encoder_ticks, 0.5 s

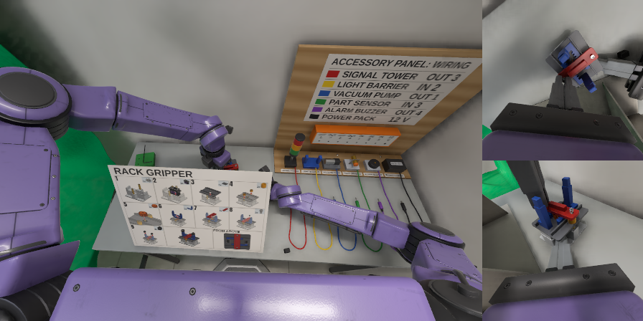R joints 33 44 103 107 -161 -14 -147, 453 15 871, 47 77 -42, 85 -52 0, 0. L joints 111 21 46 101 90 61 12, 468 94 925, 0 0 -100, -62 -79 0, 6. Torso joints 836. Base. Head 1 58. Camera 118 2 1538, 54 1 -84, 3 -100 0
2425,2544,3217,3262,213,1891,378,0,3313,2285,2567,3200,3070,2742,2188,6,836,0,0,2048,2065,2703

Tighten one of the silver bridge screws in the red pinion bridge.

2429,2543,3211,3260,218,1886,378,0,3310,2283,2564,3175,3086,2743,1329,0,835,0,0,2048,2065,2702
